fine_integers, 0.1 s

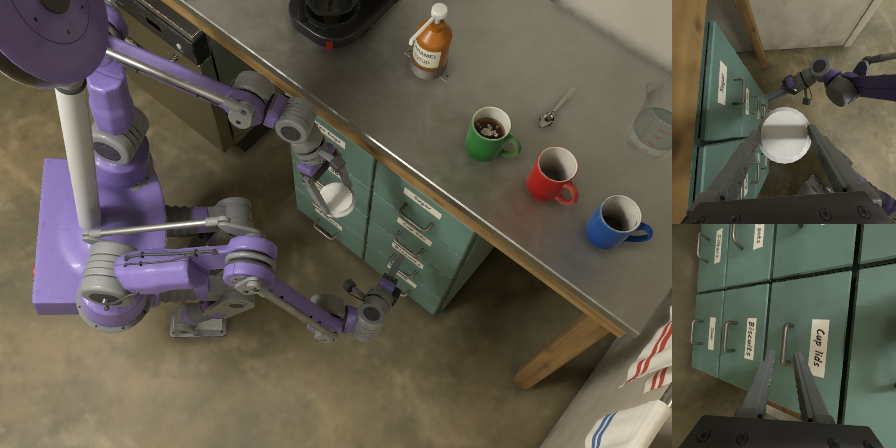R 593 -102 87, 43 77 -47, 34 34 87, 26. L 437 -46 402, 31 -29 -91, -68 -74 0, 70. Camera 370 -714 1827, 4 39 -92, 100 -8 1
59304,-10168,8740,8020,24133,14977,2622,43668,-4611,40231,27209,-10589,6055,6966

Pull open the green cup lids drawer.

60597,-7782,7136,8018,24134,14969,2622,43661,-4626,40211,27207,-10588,6054,6672
